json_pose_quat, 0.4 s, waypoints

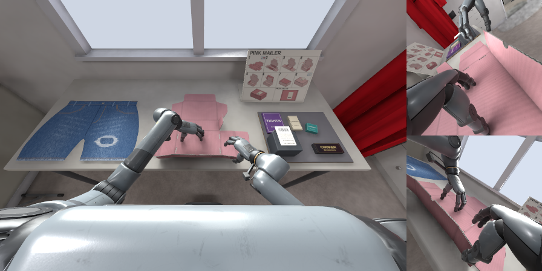R 386 -134 77, 19 26 -95, 89 35 28, 67, tips 17 7 124, 28 91 125, 6 91 124, -16 90 121. L 497 65 17, 1 -1 -100, -15 99 -2, 91, tips 16 8 123, 28 -98 125, 6 -101 123, -17 -99 121. Base. Camera 115 -1 667, 53 0 -85, 0 -100 0
{"right": {"position": [0.386, -0.134, 0.077], "rotation": [0.008, 0.546, 0.822, 0.163], "gripper": 0.067, "thumb": [0.017, 0.007, 0.124], "index": [0.028, 0.091, 0.125], "middle": [0.006, 0.091, 0.124], "ring": [-0.016, 0.090, 0.121]}, "left": {"position": [0.497, 0.065, 0.017], "rotation": [0.006, -0.075, 0.997, -0.008], "gripper": 0.091, "thumb": [0.016, 0.008, 0.123], "index": [0.028, -0.098, 0.125], "middle": [0.006, -0.101, 0.123], "ring": [-0.017, -0.099, 0.121]}, "base": [0.000, 0.000, 0.000]}

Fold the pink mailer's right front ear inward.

{"right": {"position": [0.386, -0.134, 0.043], "rotation": [0.005, 0.547, 0.822, 0.162], "gripper": 0.060, "thumb": [0.016, 0.007, 0.124], "index": [0.027, 0.088, 0.125], "middle": [0.006, 0.087, 0.124], "ring": [-0.016, 0.087, 0.121]}, "left": {"position": [0.494, 0.068, 0.001], "rotation": [-0.003, -0.074, 0.997, -0.003], "gripper": 0.087, "thumb": [0.017, 0.005, 0.124], "middle": [0.006, -0.099, 0.125]}, "base": [0.000, 0.000, 0.001]}
